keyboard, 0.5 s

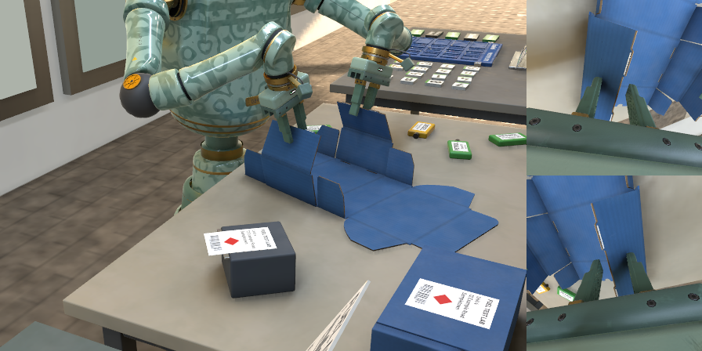R 69 439 1260, 23 95 22, -69 32 -65, 36. L 232 440 1407, -24 95 -21, -70 -32 -64, 36. Base. Camera 589, 0 40 92, 100 0 0

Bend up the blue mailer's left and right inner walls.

R> a27 r15 s25 k4 j4 x1 L> d27 r15 w26 i4 l4 x1
